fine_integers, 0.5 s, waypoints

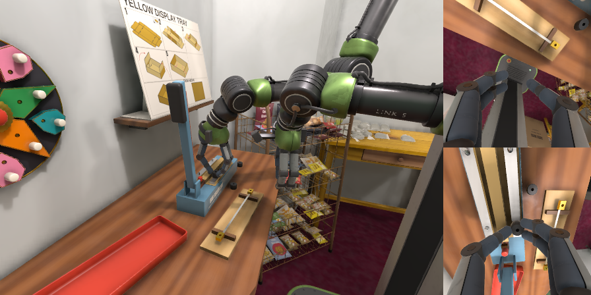R 510 67 87, -6 -1 -100, -100 -2 6, 14, tips 0 -17 145, 12 14 146, -12 14 146. L 316 108 118, 0 0 -100, 32 -95 0, 30, tips 0 24 145, 12 -23 146, -12 -23 146. Base. Camera 296 620 382, 31 -88 -35, -94 -34 2
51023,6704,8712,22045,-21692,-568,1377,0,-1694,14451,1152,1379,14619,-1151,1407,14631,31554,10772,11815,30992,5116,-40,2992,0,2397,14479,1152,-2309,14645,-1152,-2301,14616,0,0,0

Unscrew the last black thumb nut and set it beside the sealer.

51031,6649,9947,25318,-17863,-477,0,0,-809,14147,1152,707,14398,-1152,707,14338,31547,10753,11812,31001,5117,-33,2967,0,2404,14475,1151,-2319,14640,-1152,-2311,14610,-7,-1,0
